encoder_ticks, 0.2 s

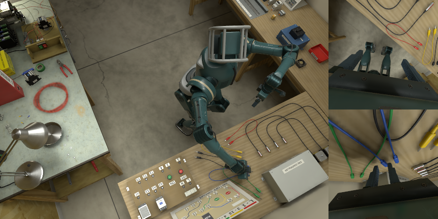R joints -56 130 19 85 -21 24 -55, 570 -365 31, 48 34 -81, -57 82 1, 26. L joints 111 13 -79 99 -67 102 -90, 352 -14 249, 0 0 -100, 0 -100 0, 110. Torso joints 322. Base. Camera 291 -876 1532, -24 31 -92, 77 63 1
1415,3525,2260,3020,1811,2318,1418,26,3307,2192,1152,3171,1284,3206,1029,110,322,0,0,2048

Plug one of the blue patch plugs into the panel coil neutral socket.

1409,3533,2261,3020,1815,2308,1425,26,3307,2192,1152,3171,1284,3206,1029,110,322,0,0,2048
